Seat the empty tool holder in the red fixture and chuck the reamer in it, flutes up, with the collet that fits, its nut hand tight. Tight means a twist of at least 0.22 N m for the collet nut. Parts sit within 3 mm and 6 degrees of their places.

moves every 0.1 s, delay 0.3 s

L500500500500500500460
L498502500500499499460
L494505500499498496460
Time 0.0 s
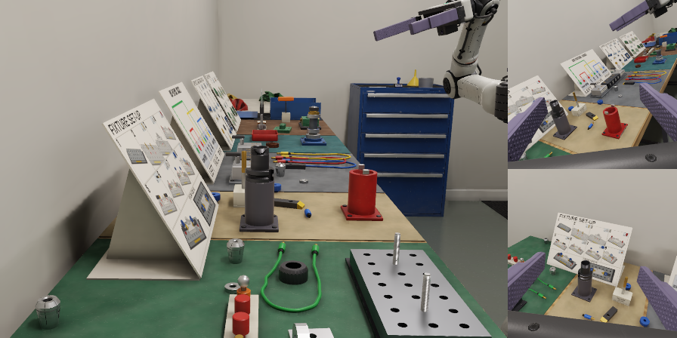C513 R580492558411529465466509594128e653524635 L615509464442507581582511557128e662578399

L489509501497497493500
L485513501496495490461
L482516500496493487500
L480518499496491486500
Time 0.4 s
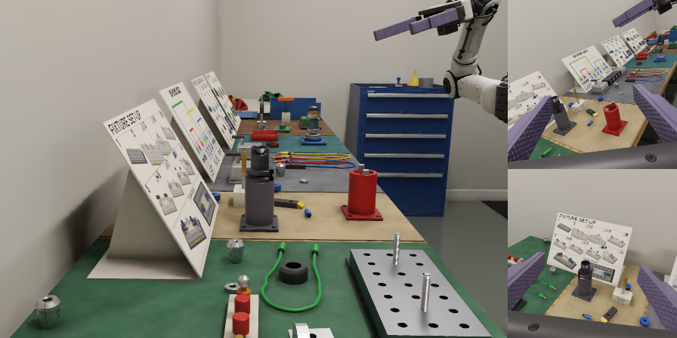C513 R580492558411529465466509594128e653524635 L613511464441510580581508558100e662578398

L479518497495490487500
L479518494495489487500
L480518492496489488500
L481518490496488488500
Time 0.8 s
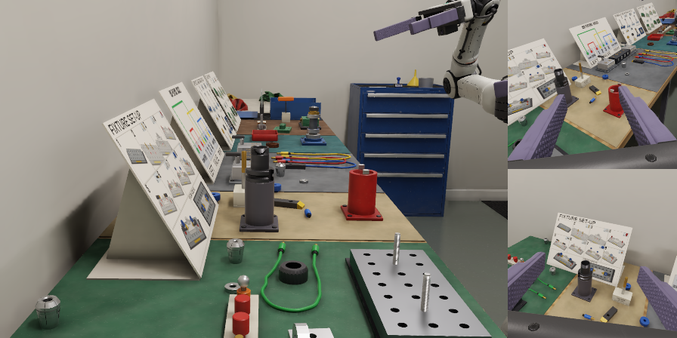C513 R580492558411529465466509594128e653524635 L605518464436527572574497567072e660571394

L483517488495487489500
L483515487495486490500e491486499
L484514485496485491500
L485513484496485492500e496485495
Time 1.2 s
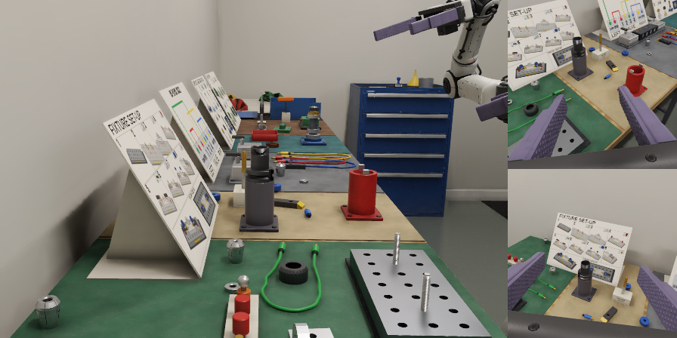C513 R580492558411529465466509594128e653524635 L596526461431545558560489579072e657564391

L486513481496485493500e501481490
L486511480497485493500e503478488
L487510479497484494500e504477488
L489509478496483495500e503477490
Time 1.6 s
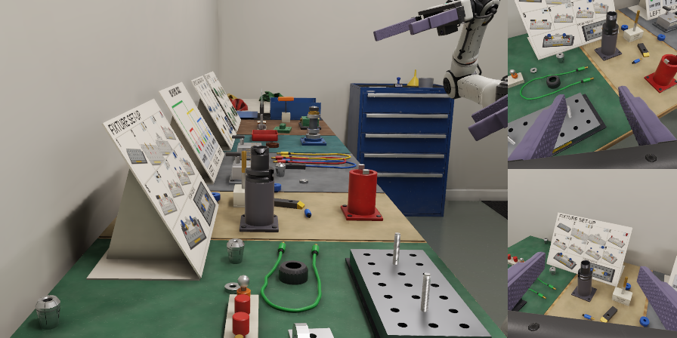C513 R580492558411529465466509594128e653524635 L589532454428557538539488591072e655557390

L490507476496483496500e503479491
L491505475497484497500e504479492
L492504475497484498500e504479493
L493503474497483499500e503480495
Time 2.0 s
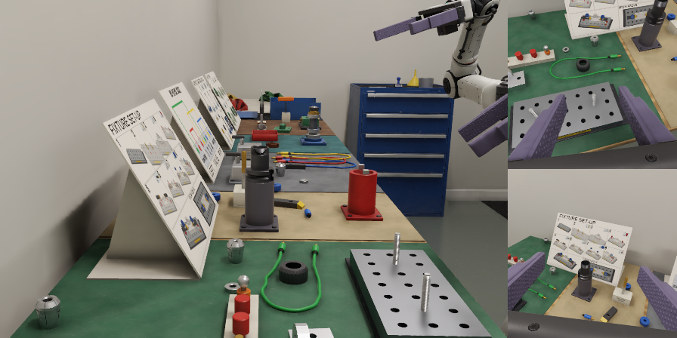C513 R580492558411529465466509594128e653524635 L584536445426565519516490598072e656547385

L494502473497483499500e503479496
L496500472497483500500e503481496
L497499472497483501500e503481497
L497498472497483502500e503481498
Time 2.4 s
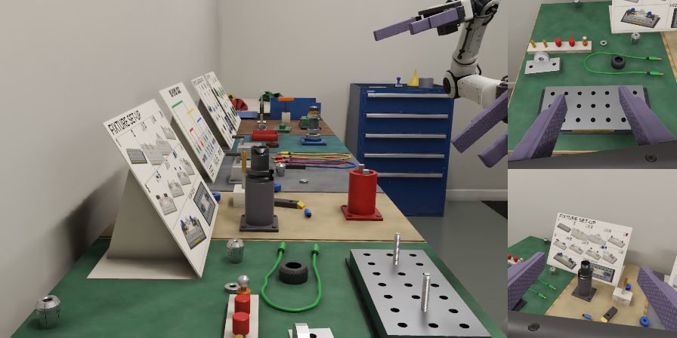C513 R580492558411529465466509594128e653524635 L580539432427568494487495599072e657538382

L496501474497485502500e503483499
L493508476497487501500e502493498
L490512481498492501500e500502500
L490513490e501507499
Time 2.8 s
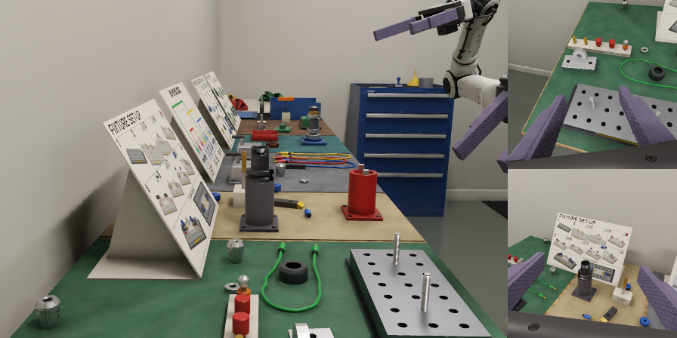C513 R580492558411529465466509594128e652524635 L578538420430566472462499592072e659529381

L494510496500499500500e501506499
L498504499e500501500
hold
hold
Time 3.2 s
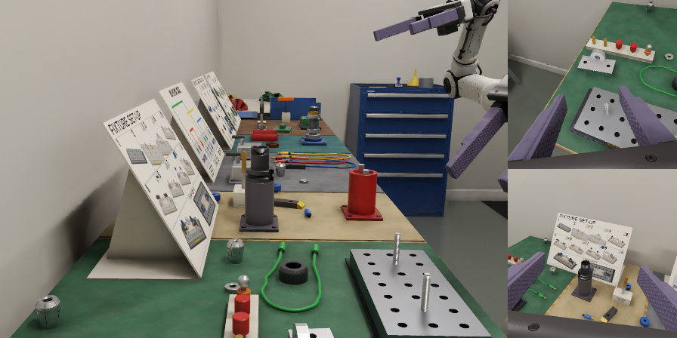C513 R580492558411529465466509594128e653524635 L574543413433564464452500588072e659529381

hold
B505500500
B517500500
B533500500
B545500499
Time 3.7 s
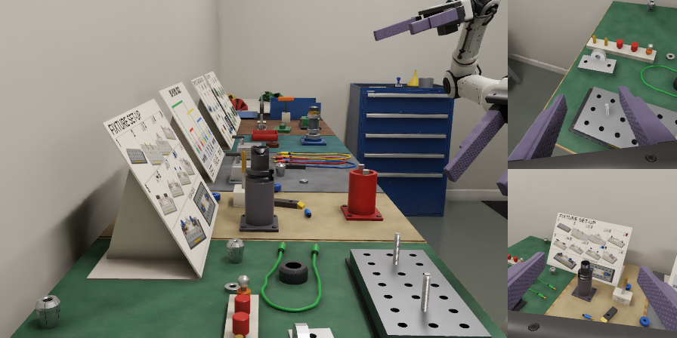C513 R580492558411529465466509594128e652524635 L574544413433564463452500588072e659529381

B551500499
B550500499
B542500500
B529500500
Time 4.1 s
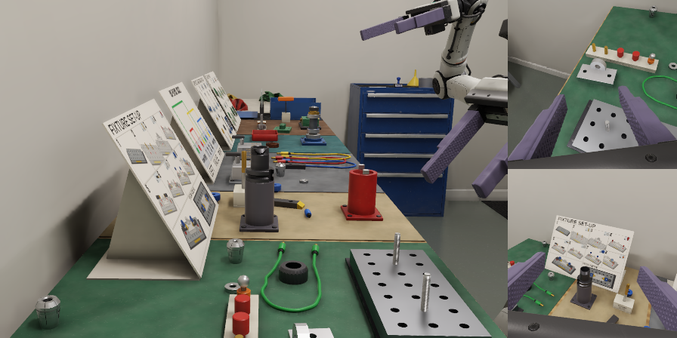C513 R569492553411529465466509594128e641524630 L562544408433564463452500588072e647529376

B513500500
B501500496
B498500487
B499500476
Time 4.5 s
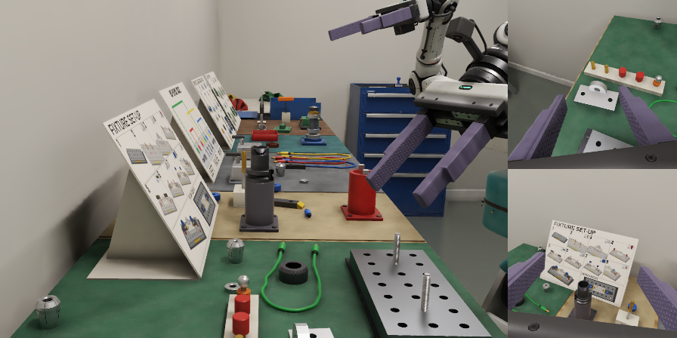C513 R550492546411529465466509594128e623524623 L544544401433565463452500588072e630529369

L498501500 B500500465
R500500501 L499501501 B500500456
B500500447
L500500501 B501500440
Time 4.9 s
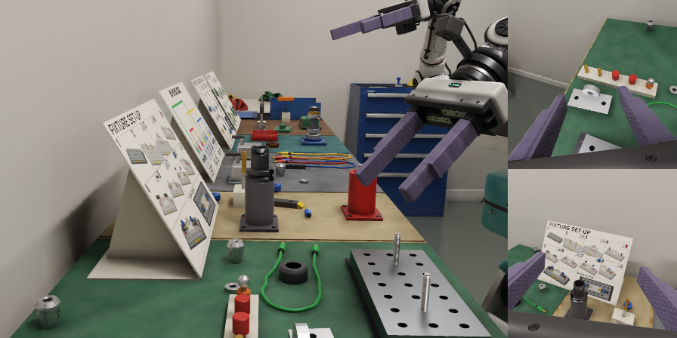C513 R553492551410529468470509595128e628524625 L540544406431564466456500590072e624529370

B501500434
B500500429
R501500501 L500499501 B500500425
B500500423
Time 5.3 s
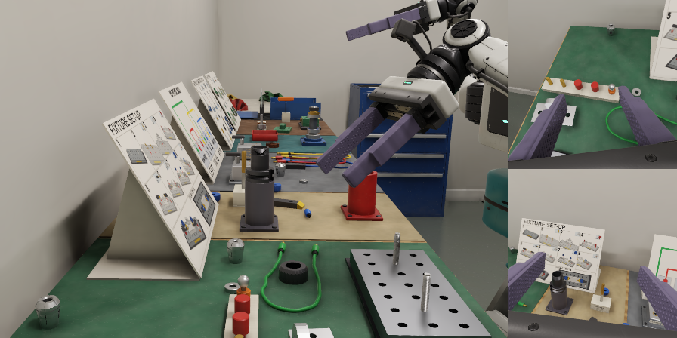C513 R564492567406529483485509599128e649524628 L528544426427564478471500596072e605529378

B500500423
B500500425
B500500428
B500500432
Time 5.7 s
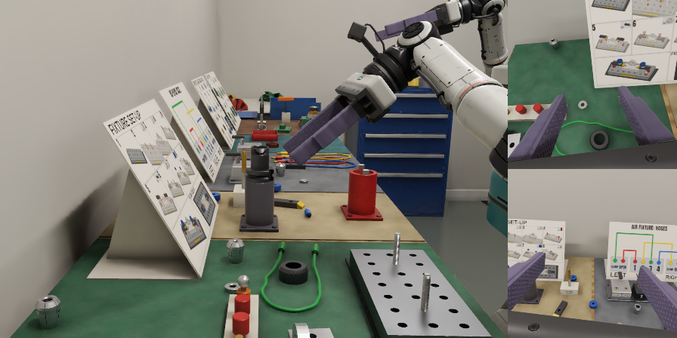C513 R583492588404529505508509599128e681525627 L515544459424565495494500600072e579529394

B500500438
L500500499 B500500445
B500500453
R499500499 B500500462
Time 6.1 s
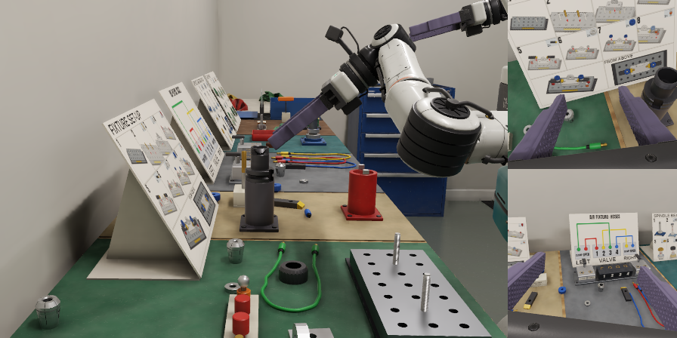C513 R606492603408529527530509595128e710525619 L511544493425565512516500599072e559529415

L500500499 B500500473
B500500483
R499500500 L500500498
L500500499
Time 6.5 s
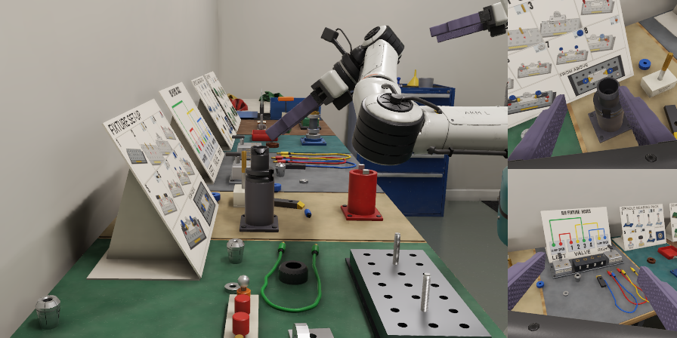C513 R623492610413529540544509589128e728524610 L512544515427564523531500595072e548529431

R499500500
hold
hold
L499508501
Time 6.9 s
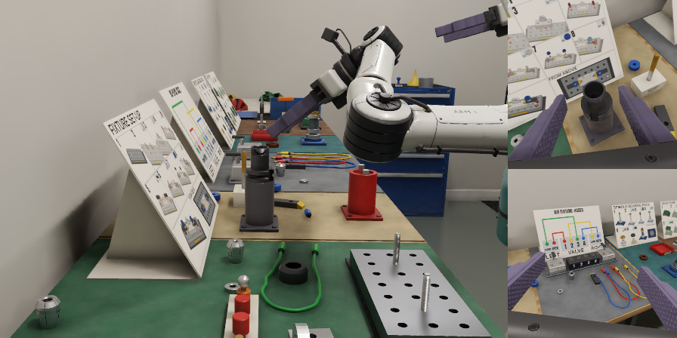C513 R626492611414529543547509588128e731524608 L513544519428564525534500594072e546529434

L497517502
L491523505
L484527507500501500500
L481524508
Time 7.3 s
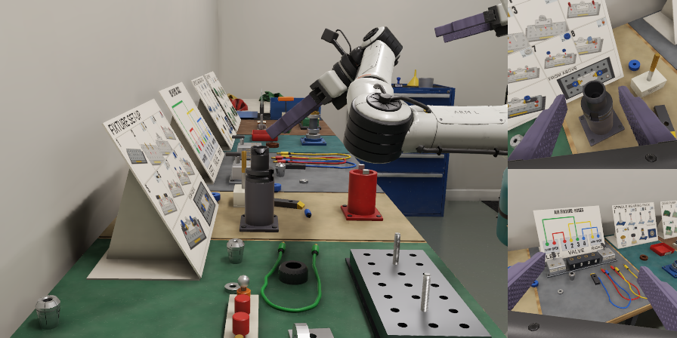C513 R626492611414529543547509588128e731524609 L513545519428565525534500594072e546530434

L481519507
L485514506
L489510504
hold
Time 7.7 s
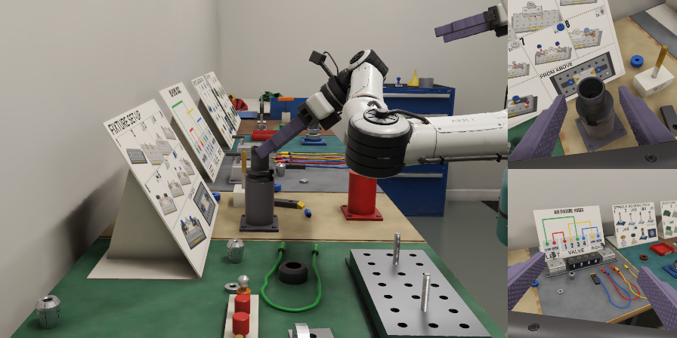C513 R626492611414529543547509588128e731524609 L507556522428565526534500594072e546535433

L499501500
hold
L500500500500500500460
L500500500500500500460
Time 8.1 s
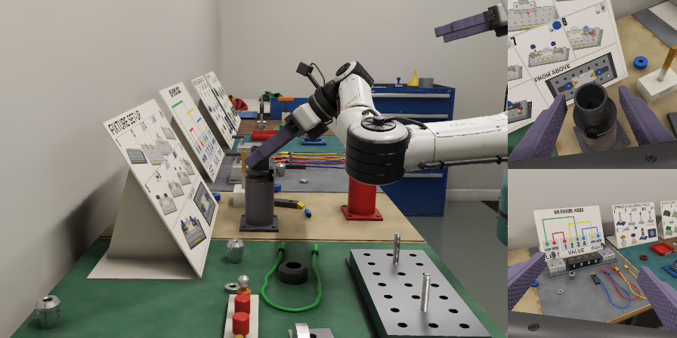C513 R626492611414529543547509588128e731524609 L502561524428565526534500594072e546537434

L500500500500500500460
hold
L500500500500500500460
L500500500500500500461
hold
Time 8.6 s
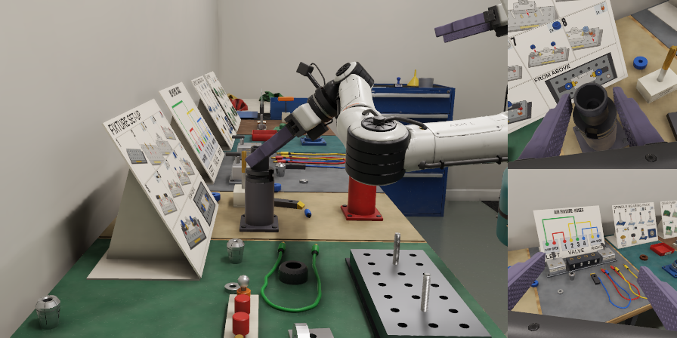C513 R626492611414529543547509588128e731524609 L502560524428564526534500594047e546537434

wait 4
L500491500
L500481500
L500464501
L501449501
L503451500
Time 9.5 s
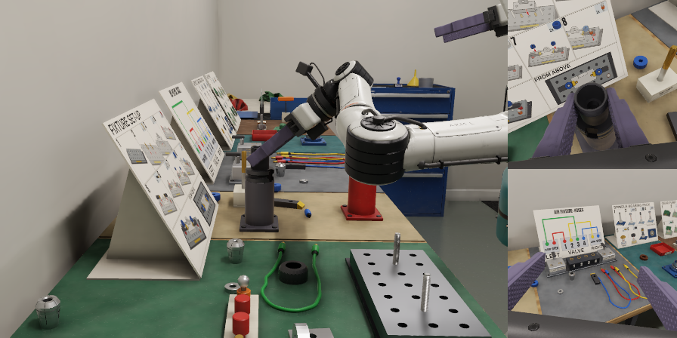C513 R625492611414529543547509588128e731524609 L502560524429566526534500594039e546537434

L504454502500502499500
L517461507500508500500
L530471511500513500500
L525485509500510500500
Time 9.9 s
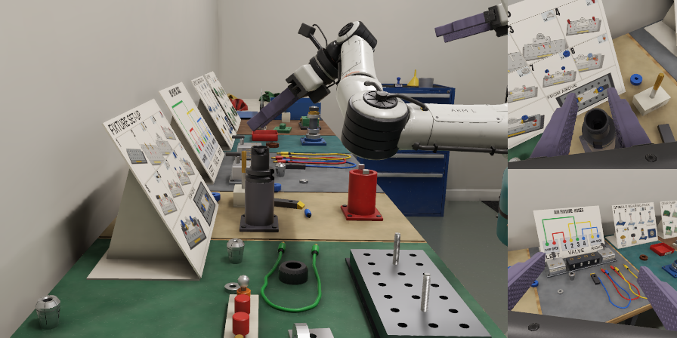C513 R626492611414529543547509588128e731524609 L502539524428564527535500594036e546529437

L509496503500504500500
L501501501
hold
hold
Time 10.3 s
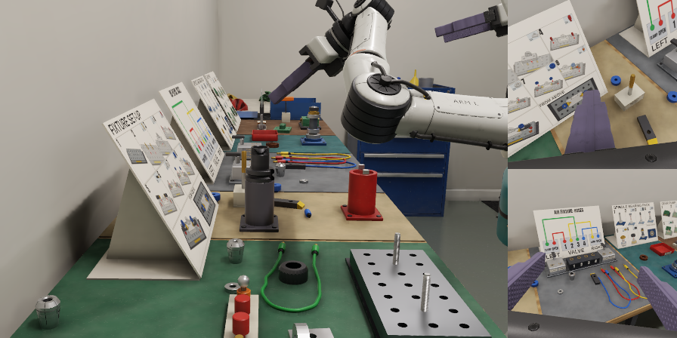C513 R626492611414529543547509588128e731524609 L512528528433564537548500588000e546522439

L500506498500499500540
L501514495500497500540
L501523491500495500540
L501529488500494500540
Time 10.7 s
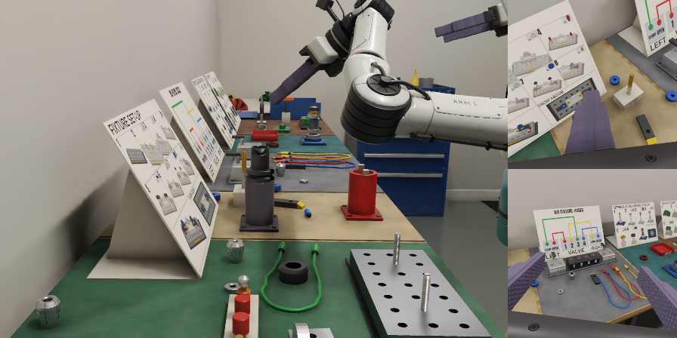C513 R626492611414529543547509588128e731524609 L512529528433564537548500588000e546523439

L501531488500493500540
L501529489500493500540
L501523491500495500533
L501515494500497500500
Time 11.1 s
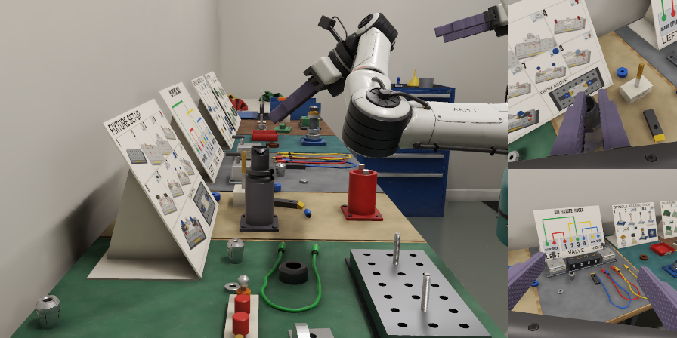C513 R626492611414529543547509588128e731524609 L512539523430564532541500591028e546527436

L500507497
hold
L500500500
hold
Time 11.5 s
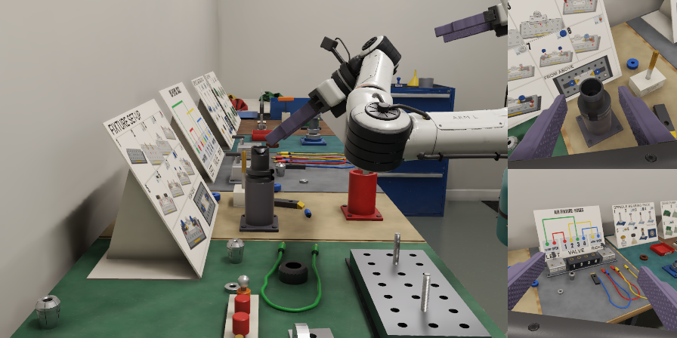C513 R626492611414529543547509588128e731524609 L513548520428564527535500594072e546532433

L500500500
L496505502
L491510503499500499500
L487515505
L485519506
L485519505
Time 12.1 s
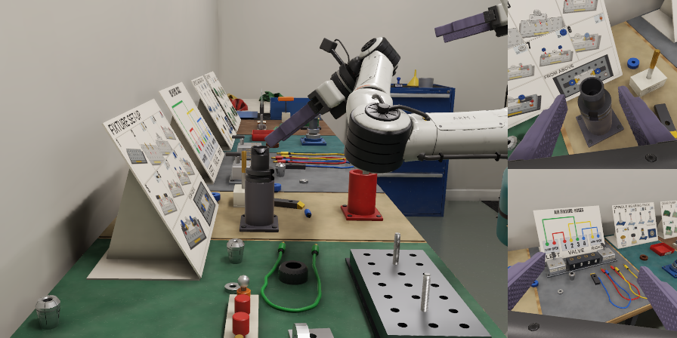C513 R626492611414529543547509588128e731524609 L512549520428564527535500594072e546533433

L486515505
L489511504
L492508503
hold
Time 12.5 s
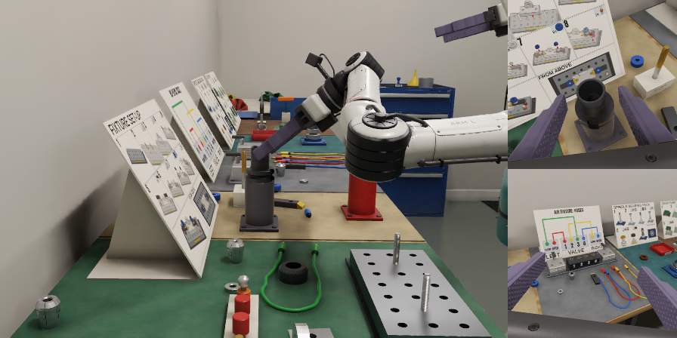C513 R626492611414529543547509588128e731524609 L506557522428565526535500594072e546536434

L499501500
hold
L500500500500500500460
L500500500500500500460
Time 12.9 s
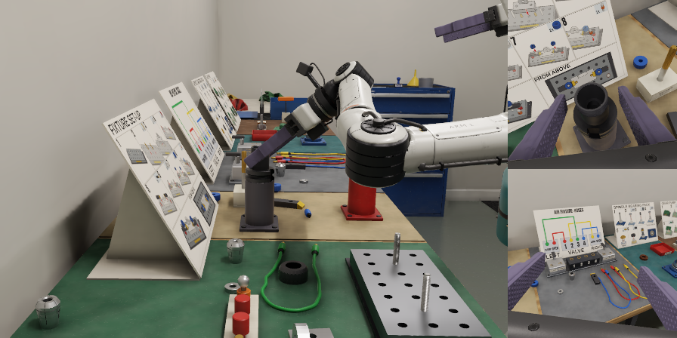C513 R626492611414529543547509588128e731524609 L502561524428565526535500594072e546538434

L500500500500500500460
hold
L500500500500500500460
L500500500500499500461
hold
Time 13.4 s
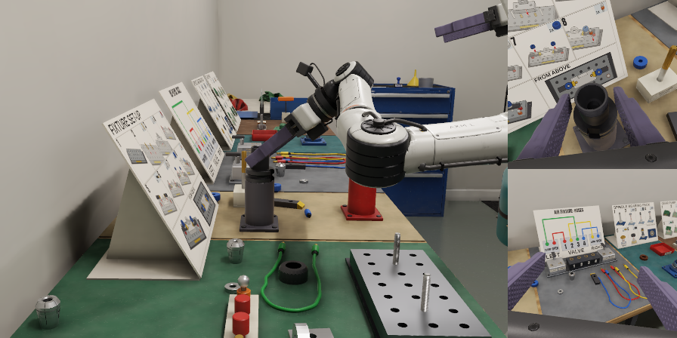C513 R626492611414529543547509588128e731524609 L502560524428565526535500594048e546538434

L500500500500500500500
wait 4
L500492500
L500482500
L500465500
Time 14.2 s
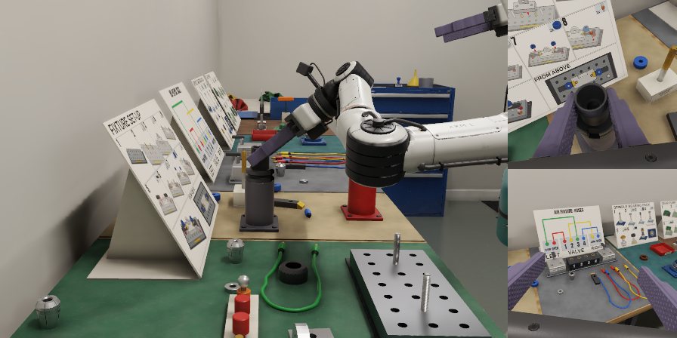C513 R626492611414529543547509588128e731524609 L502560524428565526534500594039e546538434

L501451501
L503443501
L505444501501502502500
L515451505501507502500
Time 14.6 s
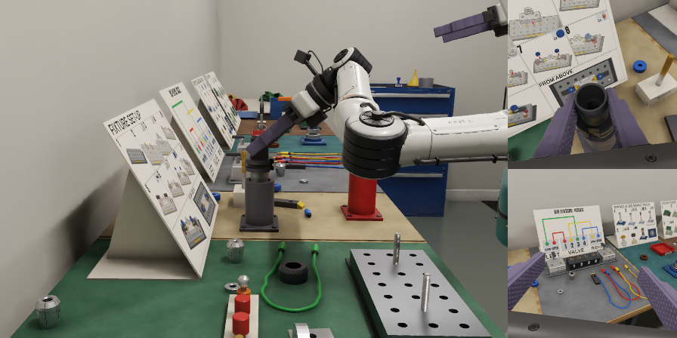C513 R625492611414529543547509588128e731524609 L501552524429566525534501594039e546535436

L526463510501512501500
L533477513501515501500e501491495
L536489513501517502500e501498491
L537496512501517501500e500504492
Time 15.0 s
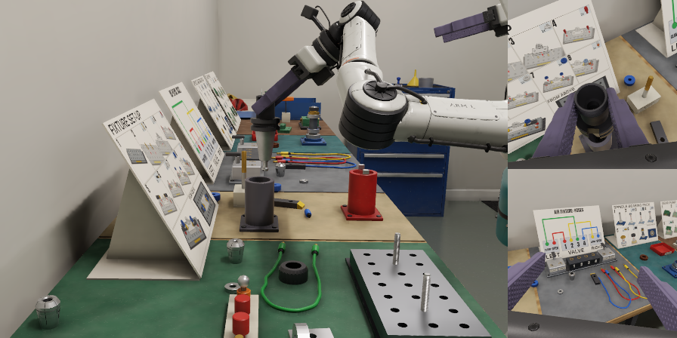C513 R625492611414529543547509588128e731524609 L506532525431566531541500591039e546525439

L538496513501517500500e500503494
L538496513500517501500
L538497513500517501500
L538496513501518500500
